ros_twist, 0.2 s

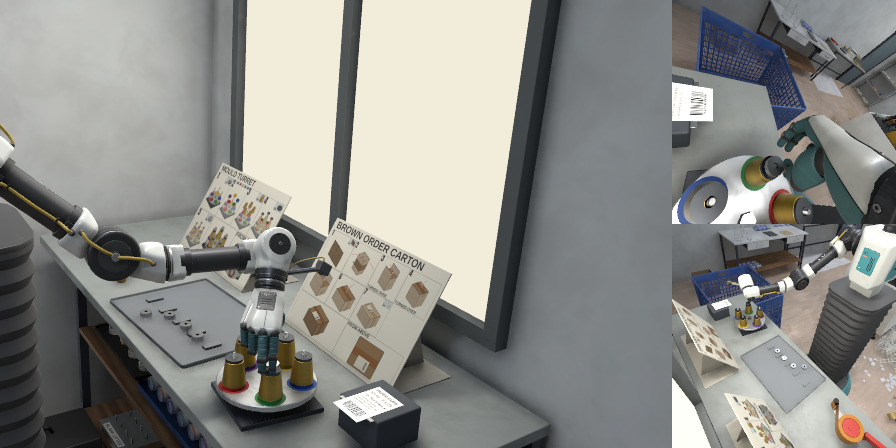R 485 -473 138, -1 -1 -100, -62 -78 1, 14, tips 4 44 117, 24 73 125, 7 73 126, -10 41 65, -22 40 59. Base. Camera -142 -1526 827, 56 77 -31, 82 -57 7

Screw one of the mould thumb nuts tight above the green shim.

twist: {linear: {x: 0.000, y: 0.002, z: 0.001}, angular: {x: 0.00, y: 0.00, z: 0.00}}
gripper: {position: 0.060}
thumb: {thumb_x: 0.029, thumb_y: -0.049, thumb_z: -0.008}
index: {index_x: 0.000, index_y: 0.000, index_z: 0.000}
middle: {middle_x: 0.000, middle_y: 0.000, middle_z: 0.000}
ring: {ring_x: 0.000, ring_y: -0.005, ring_z: 0.004}
little: {little_x: 0.000, little_y: 0.000, little_z: 0.000}
cmd_vel: {linear: {x: 0.000, y: 0.000}, angular: {z: 0.00}}
